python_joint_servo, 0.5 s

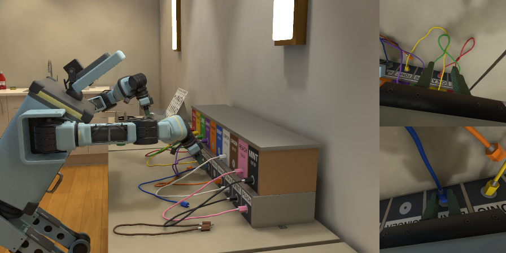R joints 123 0 -100 60 -113 67 -114, 696 28 51, 50 1 -87, -2 100 0, 19. L joints 127 62 -66 119 92 -105 57, 478 301 229, 26 0 -97, -2 100 -1, 38. Torso joints 307. Base. Camera 303 -1615 557, 19 96 -19, 98 -20 -1
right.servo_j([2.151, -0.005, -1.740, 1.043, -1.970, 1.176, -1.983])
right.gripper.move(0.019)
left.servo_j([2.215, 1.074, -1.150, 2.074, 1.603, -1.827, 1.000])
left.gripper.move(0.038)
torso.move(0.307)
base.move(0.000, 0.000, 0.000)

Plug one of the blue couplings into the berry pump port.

right.servo_j([2.133, -0.062, -1.729, 0.886, -1.947, 1.142, -2.084])
right.gripper.move(0.000)
left.servo_j([2.212, 1.071, -1.153, 2.065, 1.599, -1.824, 0.993])
